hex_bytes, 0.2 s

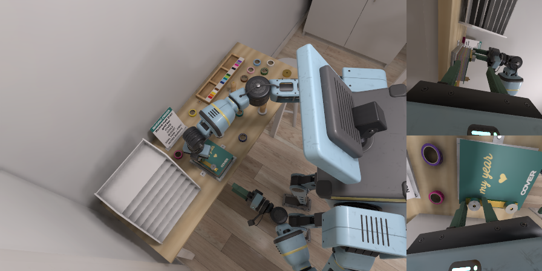R -117 1143 458, -1 100 1, 96 1 -29, 34. L 39 1154 315, -81 -1 58, 0 -100 -2, 60. Base. Camera 1224, -8 89 45, 100 9 0

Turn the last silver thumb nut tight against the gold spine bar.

7FF7FC7FD7F680B2CDB06800800800800800800757800800800
